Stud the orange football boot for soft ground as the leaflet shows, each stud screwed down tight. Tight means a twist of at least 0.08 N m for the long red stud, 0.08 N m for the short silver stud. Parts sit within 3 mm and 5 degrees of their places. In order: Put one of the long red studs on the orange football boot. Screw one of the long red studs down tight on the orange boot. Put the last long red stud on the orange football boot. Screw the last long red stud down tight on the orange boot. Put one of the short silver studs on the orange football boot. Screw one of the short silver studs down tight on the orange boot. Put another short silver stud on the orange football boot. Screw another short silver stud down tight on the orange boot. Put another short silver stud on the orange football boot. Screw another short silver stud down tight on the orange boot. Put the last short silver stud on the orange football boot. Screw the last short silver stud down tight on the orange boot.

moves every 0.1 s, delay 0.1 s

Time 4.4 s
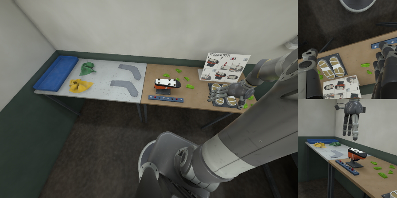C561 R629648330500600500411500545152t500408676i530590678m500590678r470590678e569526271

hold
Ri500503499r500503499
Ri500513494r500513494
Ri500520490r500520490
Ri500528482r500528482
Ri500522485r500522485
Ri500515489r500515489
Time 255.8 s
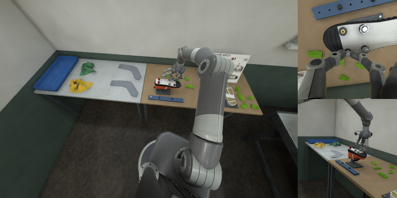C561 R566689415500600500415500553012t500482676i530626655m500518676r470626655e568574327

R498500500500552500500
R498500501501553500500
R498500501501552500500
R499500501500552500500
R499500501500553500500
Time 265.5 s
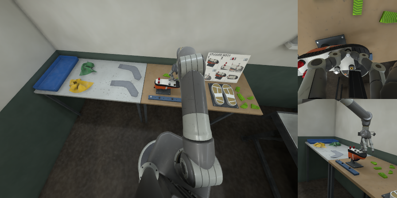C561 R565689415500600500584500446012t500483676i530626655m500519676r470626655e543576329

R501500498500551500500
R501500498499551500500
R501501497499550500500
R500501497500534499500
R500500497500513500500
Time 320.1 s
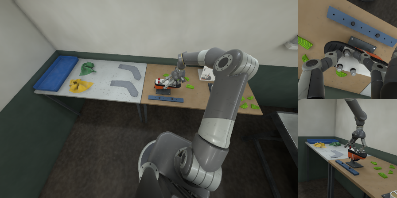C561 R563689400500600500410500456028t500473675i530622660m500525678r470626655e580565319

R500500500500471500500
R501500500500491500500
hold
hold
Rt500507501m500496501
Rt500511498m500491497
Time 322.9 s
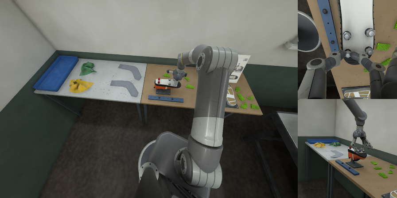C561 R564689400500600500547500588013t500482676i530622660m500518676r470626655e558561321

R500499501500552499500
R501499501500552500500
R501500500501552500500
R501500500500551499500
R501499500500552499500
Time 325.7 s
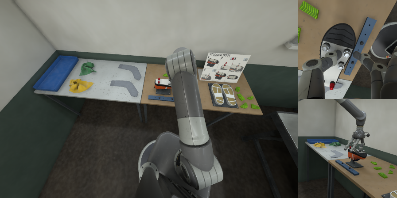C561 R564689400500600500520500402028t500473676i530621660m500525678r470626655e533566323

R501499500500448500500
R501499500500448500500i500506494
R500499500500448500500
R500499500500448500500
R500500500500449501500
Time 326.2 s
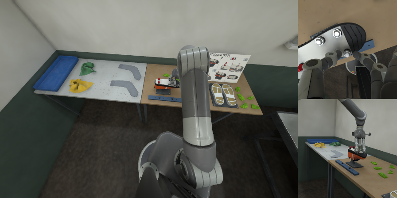C561 R564689400501600500594499465028t500473676i530623658m500525678r470626655e544562322

R500500501500449501500
R500500500500449500500
R500500500500449500500
R500500500500448500500
R500500500500448500500
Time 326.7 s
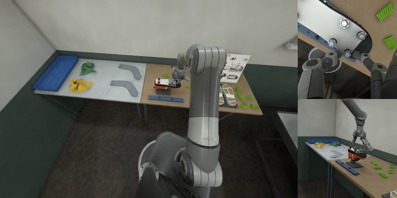C561 R564689400500600500579500561028t500473676i530624658m500525678r470626655e555561321

R500500500499448500500
R500500500499449500500
R500500500500449500500
R500500500500448500500
R500499499500448500500
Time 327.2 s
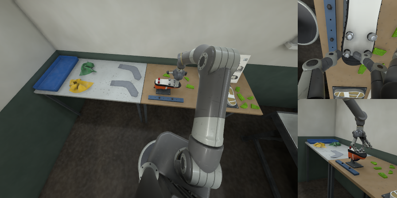C561 R564689400500600500490500600028t500473676i530624658m500525678r470626655e564561320

R500500499500449500500
R500500500500449500500
R500500500500449500500
R500500500500448500500
R500500499499448500500
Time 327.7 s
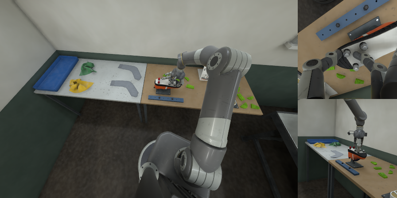C561 R563689400500600501410500544028t500473676i530624658m500525678r470626655e573563319

R500500499499449500500
R499501500500449500500
R500501500500448500500
R501501499500452500500
R501500500500471500500
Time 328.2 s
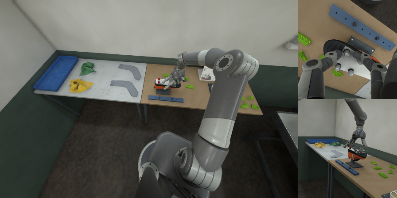C561 R563689400500600500415500448028t500473676i530624658m500524678r470626655e581566319

R500500500500491500500
hold
hold
Rt500511500m500492501
Rt500521495m500485495
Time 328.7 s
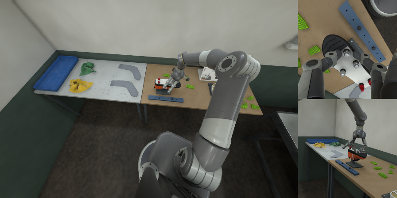C561 R563689400500600500424500435028t500473676i530624658m500524678r470626655e581566319

Rt500522495m500484495
Rt500523492m500484494
Rt500525489m500484493
Rt500525488
Rm500482492
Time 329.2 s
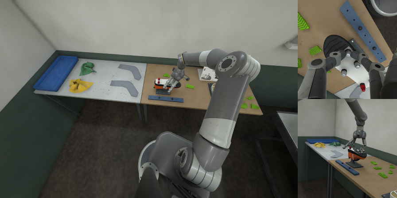C561 R564689400500600500424500435011t500485676i530624658m500519677r470626655e581566319

Rt500523489
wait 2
R497499497500521500500
R497499497500543500500
R496499498500550501500
R496499499500551501500
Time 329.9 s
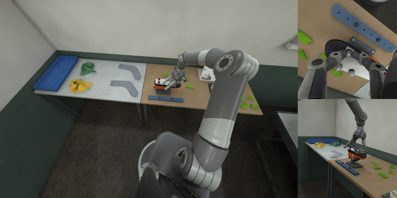C561 R564689400500600500402500481011t500485676i530624658m500520677r470626655e578565319

R496499499500552500500
R495499500500553500500
R495499501500553500500
R496499501500553501500
R496499502500554500500
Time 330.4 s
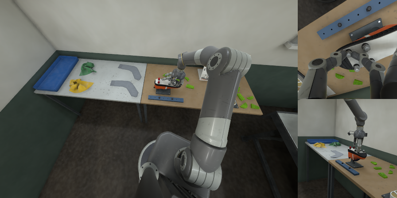C561 R564689400500600500432500573011t500485675i530624658m500520677r470626655e569562320

R497499503500554500500
R497499503501553500500
R498499503501553500500
R499499504501553500500
R500499504500553500500
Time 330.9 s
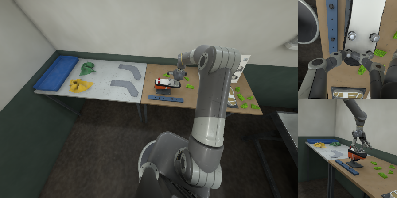C561 R564689400500600500528500596011t500485675i530624658m500520677r470626655e560561321

R500499503500553499500
R501499503501554499500
R502499503501554500500e485501501
R503499502500553500500
R503499501500553499500
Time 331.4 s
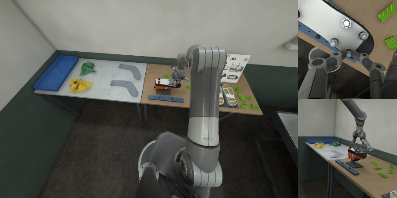C561 R563689400499600500597501526011t500486675i530624658m500521677r470626655e550562322

R504499500500554499500
R504499500500554500500
R504499499500552500500
R504499498500535499500
R504499498500514499500
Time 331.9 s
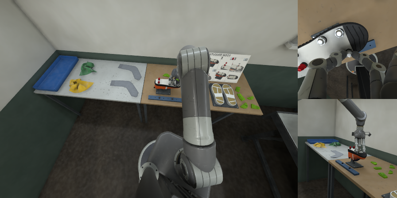C561 R563689400500600500580500440012t500486675i530624658m500522677r470626655e540564322

hold
hold
Rt500497497i500499500m500509499r500496503
Rt500485497i500497503m500495494r500493506
Rt500497494i500493506m500478487r500493506
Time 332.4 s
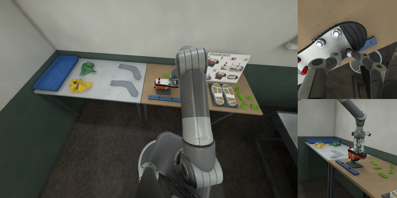C561 R563689400500600500579500438018t500482674i530620661m500523675r470623658e540564322

Rt500501495i500493506m500476489r500492506
Rt500506494i500492506m500483489r500492506
Rt500510486i500493505m500486476r500492506
Rt500510479i500494504m500492480r500492505
R497500501t500504485i500494504m500497487r500492505
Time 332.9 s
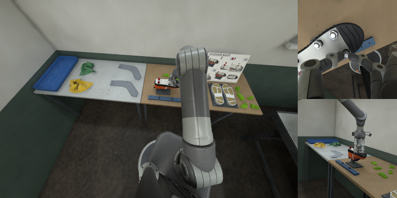C561 R564689400500600500578500438000t500485661i530610669m500504655r470612667e540564322

R498496500t500488495i500505497m500524505r500507495
R501484500t500480502i500516488m500527508r500516488
R502469499t500482505
R500455497t500488504i500510492
R499446494t500493503i500505496
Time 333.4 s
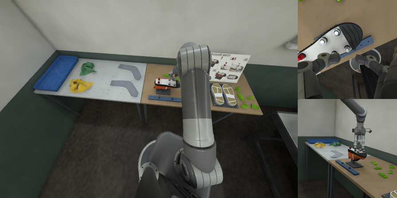C561 R564676400500600500578500438040t500468657i530623659m500531660r470623658e540557317

R499443489
R499446485t500498500
R499454485
R499468488
R500485495
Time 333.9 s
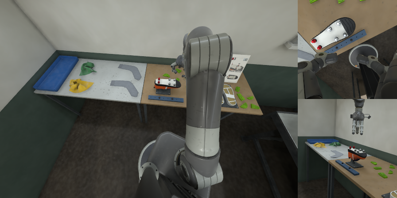C561 R563650393500600501578500438044t500465658i530624658m500532660r470624657e539543304

R500497499
hold
hold
hold
hold
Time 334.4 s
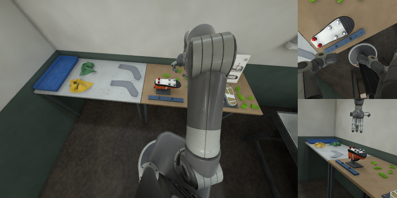C561 R563649392500600500578500438044t500465658i530624658m500532660r470624657e539543304

hold
hold
R500499500
hold
hold
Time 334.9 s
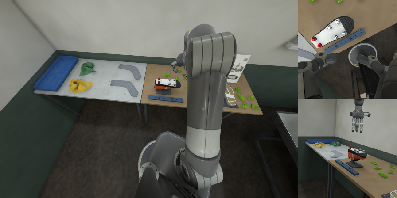C561 R563649392500600500578500438044t500465658i530624658m500532660r470624657e539543304

hold
hold
hold
hold
hold
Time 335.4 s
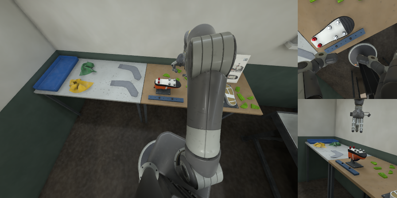C561 R563649392500600500578500438044t500465658i530624658m500532660r470624657e539543304

done
